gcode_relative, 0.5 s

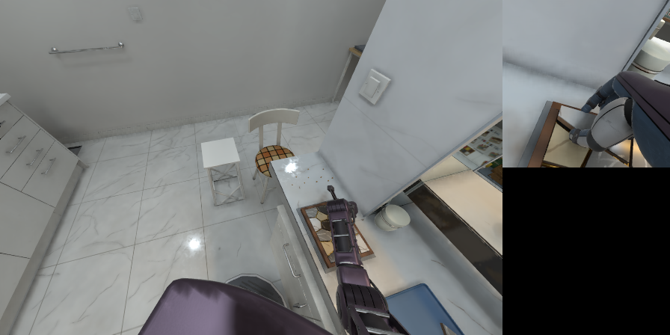R 568 -196 44, 34 15 -93, 44 -90 2, 13, tips 13 23 104, 13 59 105, 5 38 54, -9 35 48, -18 35 43. Base. Camera 119 29 727, 56 25 -79, 41 -91 0

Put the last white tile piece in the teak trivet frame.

G91 G1 X0.0 Y0.0 Z0.0 A0.0 B0.0 C0.0 S19.2
M100 (thumb) -0.5 -5.2 -0.2
M100 (index) -0.1 1.7 0.3
